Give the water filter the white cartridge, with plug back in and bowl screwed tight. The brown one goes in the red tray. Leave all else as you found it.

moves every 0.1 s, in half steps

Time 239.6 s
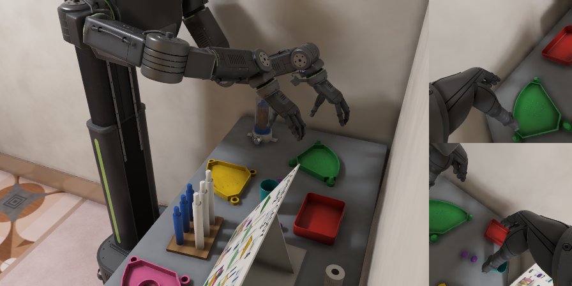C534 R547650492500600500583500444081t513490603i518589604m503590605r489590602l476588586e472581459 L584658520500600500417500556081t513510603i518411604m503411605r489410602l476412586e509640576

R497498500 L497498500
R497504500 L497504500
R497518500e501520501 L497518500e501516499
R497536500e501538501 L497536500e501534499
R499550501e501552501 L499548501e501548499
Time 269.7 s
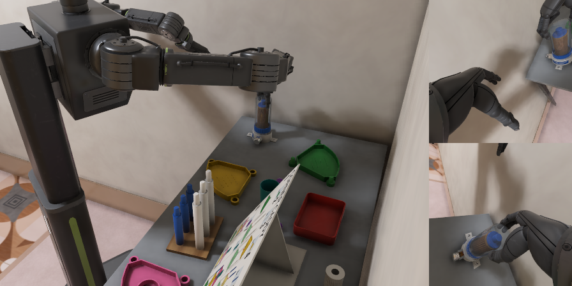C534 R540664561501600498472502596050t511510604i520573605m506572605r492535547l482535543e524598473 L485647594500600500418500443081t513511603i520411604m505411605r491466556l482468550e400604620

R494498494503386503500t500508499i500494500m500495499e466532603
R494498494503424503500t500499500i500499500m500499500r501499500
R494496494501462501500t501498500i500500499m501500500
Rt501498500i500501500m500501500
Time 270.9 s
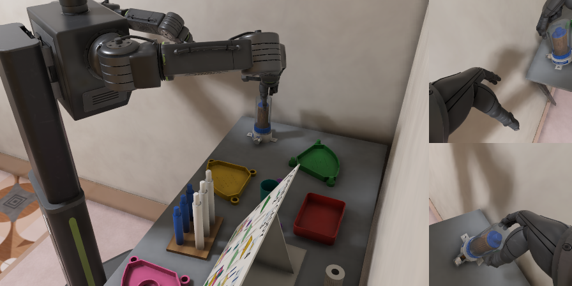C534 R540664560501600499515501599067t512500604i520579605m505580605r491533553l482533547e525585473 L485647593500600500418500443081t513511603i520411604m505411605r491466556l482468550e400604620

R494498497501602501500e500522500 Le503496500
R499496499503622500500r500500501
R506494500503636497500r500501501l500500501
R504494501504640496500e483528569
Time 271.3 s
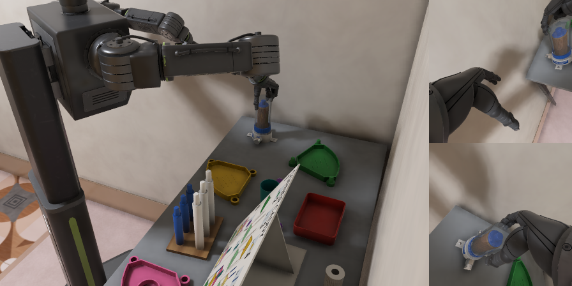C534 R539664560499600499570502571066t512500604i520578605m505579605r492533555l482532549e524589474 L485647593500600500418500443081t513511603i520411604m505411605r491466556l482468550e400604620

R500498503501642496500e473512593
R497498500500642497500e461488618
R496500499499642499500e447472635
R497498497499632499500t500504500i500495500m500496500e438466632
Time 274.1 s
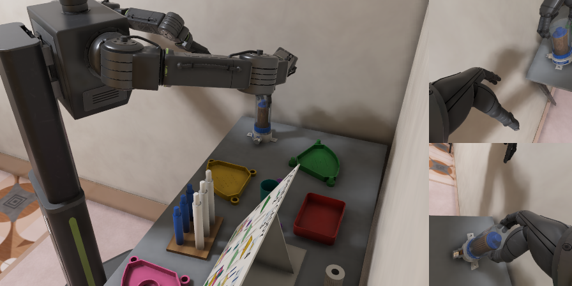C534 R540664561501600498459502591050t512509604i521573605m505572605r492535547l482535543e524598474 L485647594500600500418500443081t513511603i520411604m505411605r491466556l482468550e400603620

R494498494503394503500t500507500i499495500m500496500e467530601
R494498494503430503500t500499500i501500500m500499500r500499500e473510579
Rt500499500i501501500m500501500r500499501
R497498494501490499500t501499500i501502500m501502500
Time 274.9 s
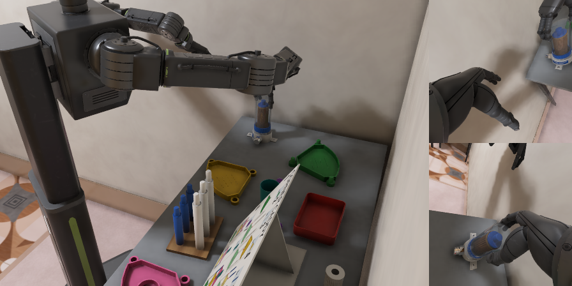C534 R540664560501600498463502593065t512502604i521579605m505579605r492535549l482534544e523600477 L485647594500600500418500443081t513511603i520411604m505411605r491466556l482468550e400603620

R496496499503622500500t501496500i499502500m500502500e518402464
R492496500506606500500i500499500m500498500r500499505l500500502
R492496497504590501500l500500501e500418517
R492498497503590503500i500499500l500500501e501486501
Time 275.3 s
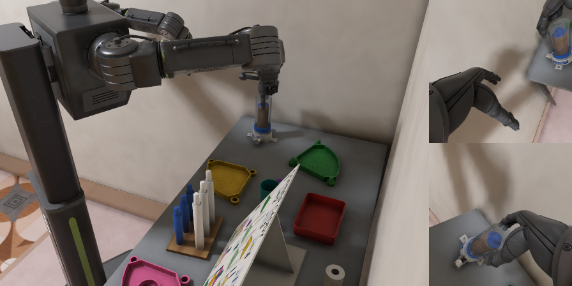C534 R539664560500600499523501597067t513499604i520579605m505579605r492534554l482533547e525584473 L485647594500600500418500443081t513511603i520411604m505411605r491466556l482468550e400603620

R494498497501606501500e500532497 Le504500499
R501496499503624500500t500501500l500500501
R506494500504636496500r500500501l501499503
R504494501503642497500e480522580
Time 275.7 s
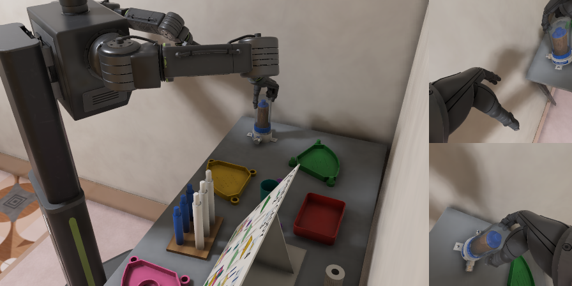C534 R539664560499600499579501561066t513500604i520579605m505579605r492534555l482533549e524589475 L485647593500600500418500443081t513511603i520411604m505411605r491466556l482468550e400603620

R499498501500642497500e471504603 Le503504497
R496498501499642499500e457480628
R496500499497640497500e444468635
R499496499497626497500t500505500i500495500m500496500e438468626
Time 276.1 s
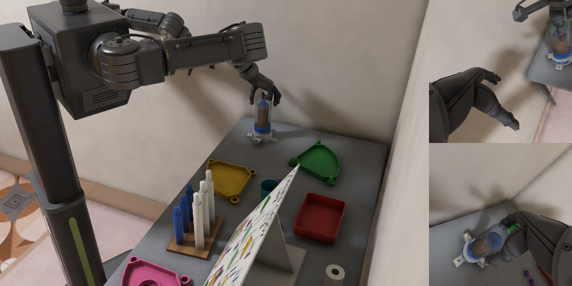C534 R539665561499600500599501485066t513500604i520579605m505579605r492534556l482532550e519587492 L485647594500600500418500443081t513511603i520411604m505411605r491466556l482468550e400604620

R499494499497590497500t500510500i500489500m500490500e449478591
R499492499499552499500t500503500i500498500m500499500
Rt500509500i500496500m500496500r500500499l500501499
Rt501515499i499495500m500495499r500500497l500500498
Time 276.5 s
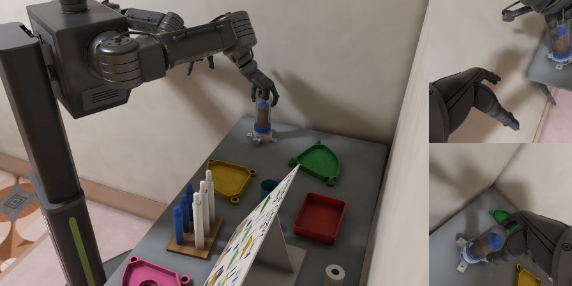C534 R539664561500600500589500455054t512506605i520573605m505573605r492534555l482533550e512585504 L485647594500600500418500443081t513511603i520411604m505411605r491466556l482468550e400604620

Rt501521498i499490500m500491499
Rl501500498
Rt502522497i499489499m500491498r500500498l501500498
R500498497500496500500r500500498
R501498496500464500500r499500498l500500498e510482485
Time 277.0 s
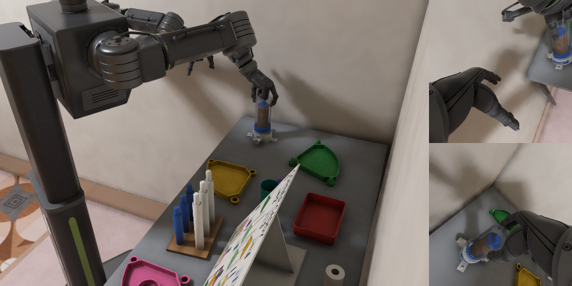C534 R539664561500600500589500455050t512508605i520571605m505570605r492534552l483533547e512585504 L485647594500600500418500443081t513511603i520411604m505411605r491466556l482468550e400604620

R501498496500420500500m500492499r499500498l500500498
R500498494501384501500e544468422
R499498496501366501500r500500498l500500498e553492396
R499498496501360501500
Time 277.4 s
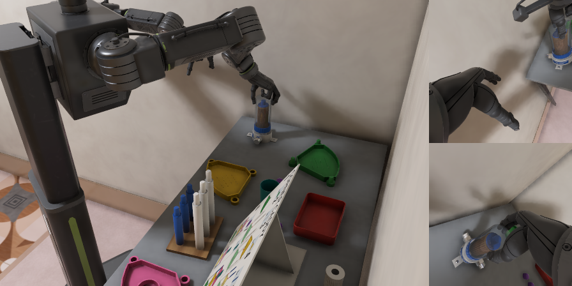C534 R539664561500600499600500507050t513508605i520571605m505570605r492533550l482533545e518580494 L484647594500600500418500443081t513511603i520411604m505411605r491466556l482468550e400604620

R497498497501358499500e542512390
R497498497501358499500
R496498496501360501500t499521497r500501499l500501499e521512424
R496498496501372501500
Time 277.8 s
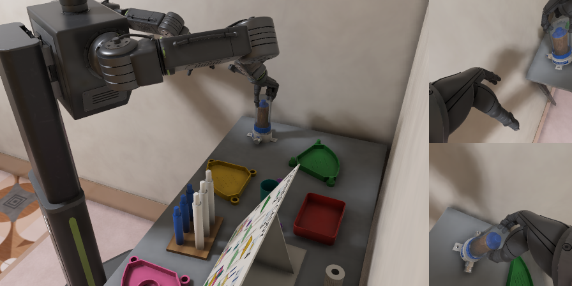C534 R539664560499600498564502577050t514509605i520572605m505571605r492533549l482533544e524581478 L485647594500600500418500443081t513511603i520411604m505411605r491466556l482468550e400604620

R497498497503392500500
R500498500506408497500t500518497i500486499m501488498r500501499l500501499e506542475
R500498500504410499500
R500498497503402500500
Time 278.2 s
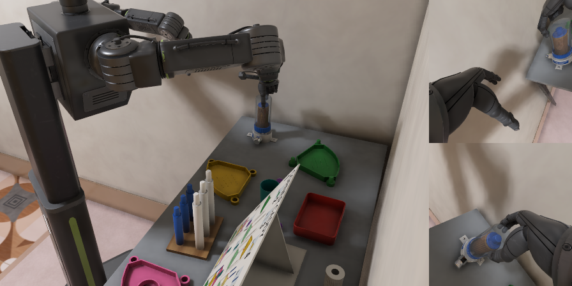C534 R539664561501600498511501599050t512509604i520572605m505571605r492535547l482534543e525586473 L485647594500600500418500443081t513511603i520411604m505411605r491466556l482468550e400604620

R499498496501390501500
R499498496503376503500m500490498r499501500l500501500
R496498496503374503500t501514498i499491500m500492499r500501500
R496498496503402503500t500505500i499497500m500497500l501500500
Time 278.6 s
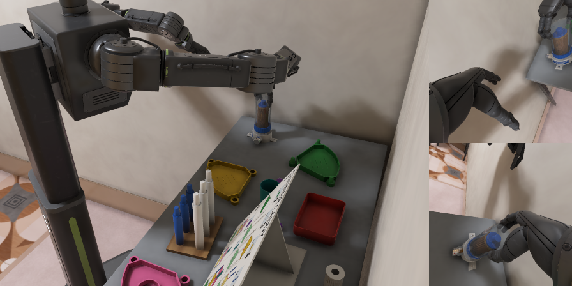C534 R540663561501600499447502585050t512509604i521572605m506572605r491535547l481535543e522600478 L485647594500600500418500443081t513511603i520411604m505411605r491466556l482468550e400604620

R496498496503440503500t500499500i500501500m500501500r500499500l500499500
R496498496501472501500t500499500i500501500r500499500
R497498494500496500500t500498500i500502500m500502500e494496514
R497498497499542499500t500498500i500502500m500502500e515486463
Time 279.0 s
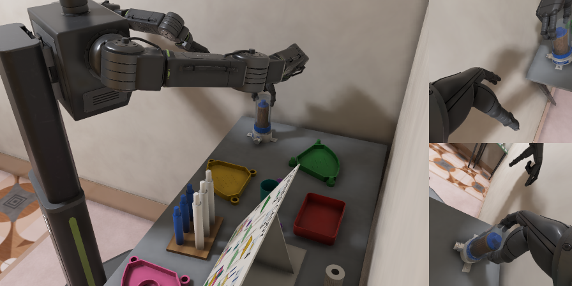C534 R539663561500600500427500569054t512507604i521574605m505574605r492535547l481534543e519602486 L485647594500600500418500443081t513511603i520411604m505411605r491466556l482468550e400604620

R500498497499588499500t500493500i500505500m500505500r500500501l501500501
R500498497499620499500t501492500i500505500m500507500l501498502
R497496497503630500500t501494500i500503500m500504500r500499505l501499504e525422431
R493496498506618500500m500501500r500499504
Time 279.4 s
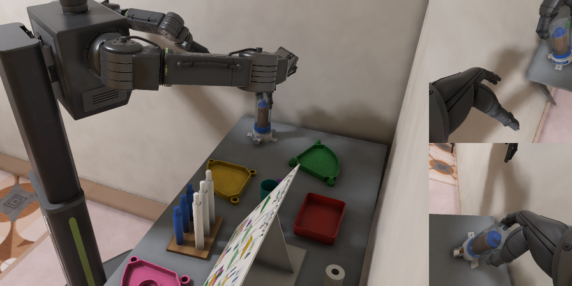C534 R540664561501600497476503597067t512500605i521579605m505580605r492534549l482533545e524596473 L485647593500600500418500443081t513511603i520411604m505411605r491466556l482468550e400604620

R492496500507600502500l500500502
R492496497504586501500i499499500m500499500r500500502l500500503e497424517
R492498497501588504500e498480507
R496498499501606501500r500500502e500528503 Le503500500
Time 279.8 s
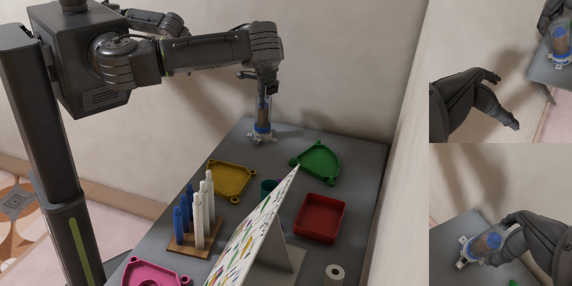C534 R539664560500600498530502595067t513500604i520579605m505579605r492534553l482533548e524582474 L485647594500600500418500443081t513511603i520411604m505411605r491466556l482468550e400604620

R503496500503626500500r500500502l500500502
R504494501504638496500e489540546
R501494501503642497500e480522575
R499498501500642497500r500500501e468504600
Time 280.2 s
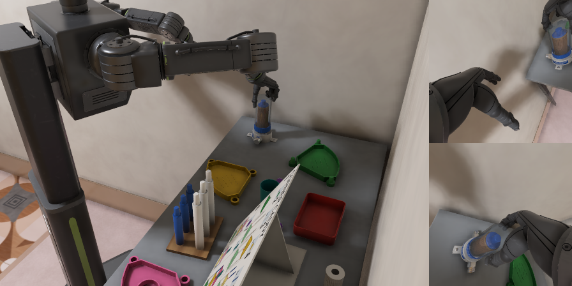C534 R539663561499600500586501550067t513500604i520578605m505579605r492534555l482533550e523588479 L485647593500600500418500443081t513511603i520411604m505411605r491466556l482468550e400604620

R497500500499642499500e455480624
R497500497499640499500e442476633
R497494497497622497500t500505500i500494500m500495500e438478618 Le503498500
R497494497499586499500t500511500i500488500m500489500e450488587
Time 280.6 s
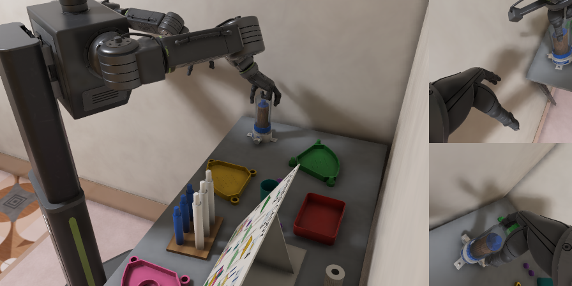C534 R540664561499600501597501475065t513500604i520577605m505578605r492533555l482533550e516585498 L485647594500600500418500443081t513511603i520411604m505411605r491466556l482468550e400603620

R496494499499548499500t500506500i500498500m500495500
Rt500506500i500497500m500497500r500500499l501500499
Rt501512499i500495500m500497499r500500498l501500498
R500498497t502520498i499489500m500492499r500500497
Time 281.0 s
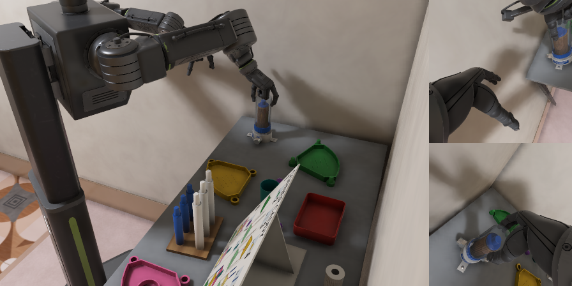C534 R539663561500600500589500455053t512507604i520572605m505572605r492534555l482533549e512584504 L485647594500600500418500443081t513511603i520411604m505411605r491466556l482468550e400603620

Rl501500498
Rt502521497i499488499m500490498r500500498l500500498
R500498497500496500500m500490499r500500498l500500498
R500498497500460500500r500500498l500500498
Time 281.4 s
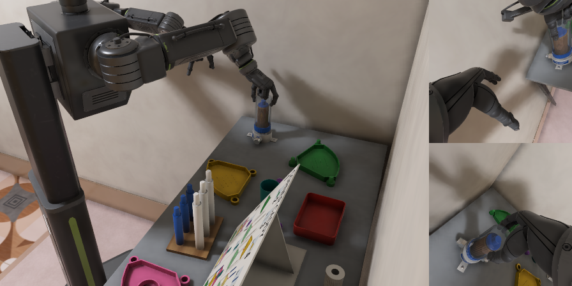C534 R539663561500600500590500456050t512508604i520570605m505570605r492533551l482533547e512584504 L485647594500600500418500443081t513511603i520411604m505411605r491466556l482468550e400603620

R500498497500416500500m500491499r500500498l500500498
R501498496501380501500
R499498496501366501500r500500498l500501498e553490393
R500498497501360501500
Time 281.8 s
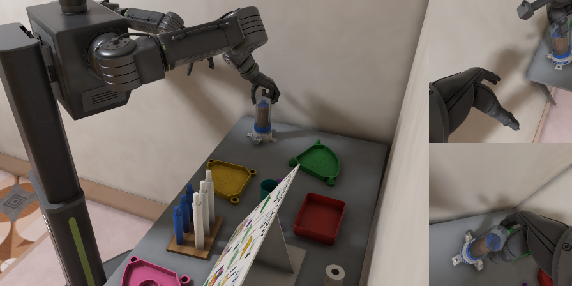C534 R539663561500600500598500519050t512507604i520570605m505570605r492533549l482533545e518579493 L485647594500600500418500443081t513511603i520411604m505411605r491466556l482468550e400603620

R497498497500360500500e542516390
R497498497500358500500r500501499l500501499
R496498496501360501500e520510425
R496498496503374500500
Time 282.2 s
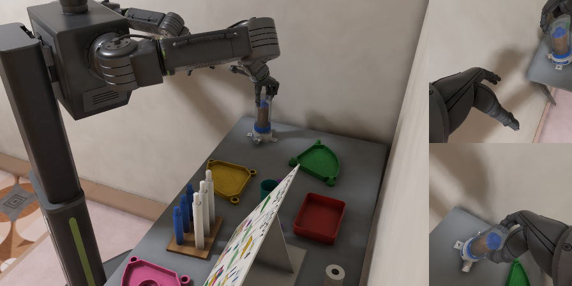C534 R539663561499600498554502584050t513509604i520571605m505571605r492534548l482535544e524581478 L485647594500600500418500443081t513511603i520411604m505411605r491466556l482468550e400603620

R500498497504394499500
R501496499504410499500i499487499m500489498r499501499l500501499
R501496499503412500500
R500498497501402501500
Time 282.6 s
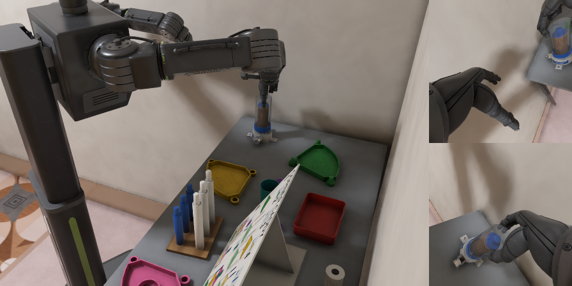C534 R539663561501600498503502600050t513508604i520571605m505571605r491535547l482535543e525585473 L485647594500600500418500443081t513511603i520411604m505411605r491466556l482468550e400604620

R499498496501388501500
R499498496501376501500t499520497m500491498r500501500
R497498497503376503500t498514499i500491500m500493499e464554601
R496498496503406503500t499504500i500497500m500498500
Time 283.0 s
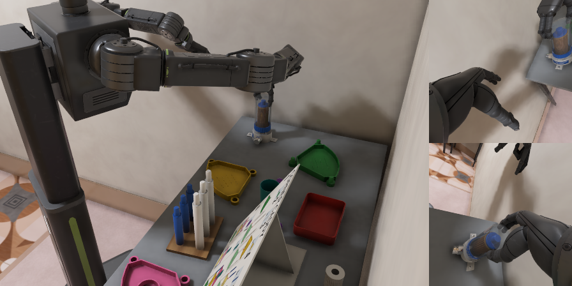C534 R540663561501600499439501580051t514509604i520572605m505571605r491536547l482536543e522600479 L485647594500600500418500443081t513511603i520411604m505411605r491466556l482468550e400604620

R494498494503442503500t500499500i499500500m500500501r500499500
Rt501498500i500501500m500501500r500499500
R497498494499500499500t501498500i500502500m500502500
R499498496499546499500t501498500i500502500m500502500
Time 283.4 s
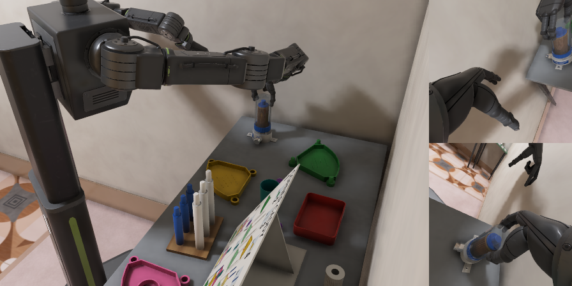C534 R539663561500600500429500570055t514506604i520574605m505574605r492535547l482536543e520601486 L485647594500600500418500443081t513511603i520411604m505411605r491466556l482468550e400603620

R500498497499590499500t500493500i500506500m500506500r500500501l500500501
R499498496500618500500t499493500i500506500m500507500r500500503l500499503e531454411
R497496497503624500500t499495500m500505500r500499503
R494496497504612501500i500501500m500501500r500499506l501498505
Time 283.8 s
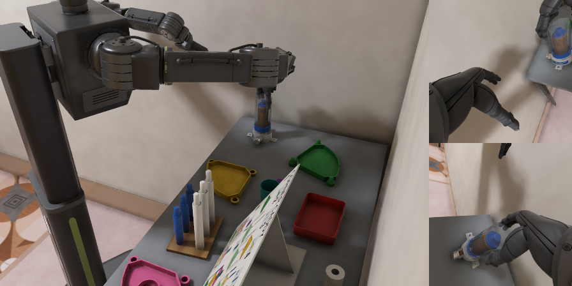C534 R540663561501600498485502599068t513500605i520580605m505580606r492534550l481535545e524594473 L485647593500600500418500443081t513511603i520411604m505411605r491466556l482468550e400603620

R493496498504598501500i500499500l500499502
R493496498504586501500l500500502e497424523
R493498498501588501500r500500502l500500501e497470511
R496498499501604501500r500500502l501499503
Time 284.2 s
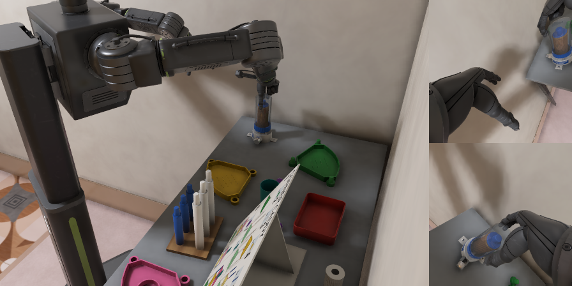C534 R539664560499600498536502593067t513499604i520579605m505579606r492534554l482534548e524581474 L485647594500600500418500443081t513511603i520411604m505411605r491466556l482468550e400603620

R500496500501624499500l500500501
R504494501503636497500l500500501
R501494501503640497500l500500501e482528573
R499496501501642496500e470514598
